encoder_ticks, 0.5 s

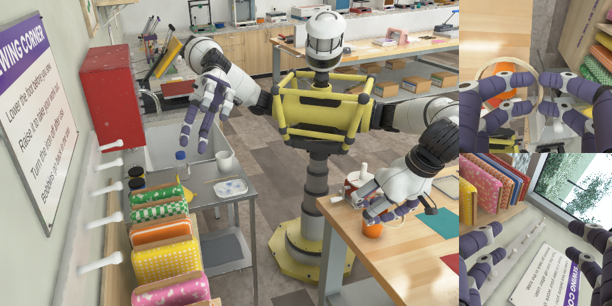R joints 142 27 -121 84 85 -32 20, 982 -136 1361, 89 34 -30, 5 59 81, 126, tips 29 -76 235, 29 76 235, -29 76 235, -29 -76 235. L joints 120 31 -112 52 -42 102 -20, 816 342 1066, -17 -37 -91, 73 -67 14, 6, tips 30 17 210, 29 -15 211, -29 -17 211, -29 18 210. Torso joints 441. Camera 1719 347 1768, -76 -42 -49, -45 89 -6
3666,2360,668,3005,3010,1688,2278,126,29,-76,235,29,76,235,-29,76,235,-29,-76,235,3418,2398,776,2645,1571,3209,1815,6,30,17,210,29,-15,211,-29,-17,211,-29,18,210,441

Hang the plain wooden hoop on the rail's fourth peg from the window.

3556,2436,766,3077,2723,1876,2521,126,29,-76,235,29,76,235,-29,76,235,-29,-76,235,3354,2367,864,2574,1758,3210,1923,0,29,13,208,29,-7,207,-29,-9,207,-29,10,207,440
